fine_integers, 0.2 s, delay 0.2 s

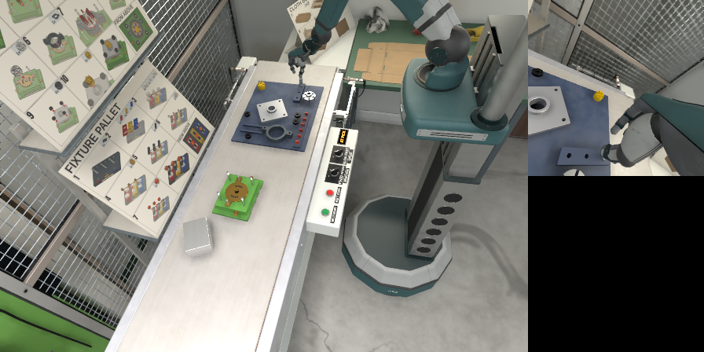R 552 -264 136, 2 4 -100, 83 -55 0, 11, tips 15 28 125, 15 65 125, 6 43 74. Base. Camera 295 967 1077, 23 -56 -79, -97 -22 -12
55224,-26397,13592,-27450,-14773,-593,1150,1482,2769,12466,1498,6487,12513,644,4350,7403,0,0,0

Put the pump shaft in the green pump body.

53892,-32218,13419,-27902,-14475,39,1168,1468,2775,12468,1503,6494,12481,638,4337,7400,0,0,0
